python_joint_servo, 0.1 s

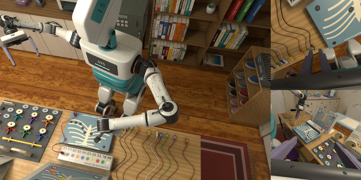R joints 139 115 -101 98 -43 100 -54, 309 -431 353, 42 79 -44, 88 -47 0, 128. L joints 108 45 -114 107 -65 87 52, 355 213 133, -34 2 -94, -8 -100 1, 20. Torso joints 318. Base. Camera 639 459 1145, -48 -24 -84, -47 88 2
right.servo_j([2.428, 2.008, -1.756, 1.707, -0.744, 1.745, -0.948])
right.gripper.move(0.128)
left.servo_j([1.884, 0.785, -1.990, 1.874, -1.130, 1.527, 0.903])
left.gripper.move(0.020)
torso.move(0.318)
base.move(0.000, 0.000, 0.000)

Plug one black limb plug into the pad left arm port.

right.servo_j([2.428, 2.008, -1.757, 1.707, -0.744, 1.744, -0.949])
left.servo_j([1.851, 0.826, -2.026, 1.853, -1.066, 1.549, 0.934])
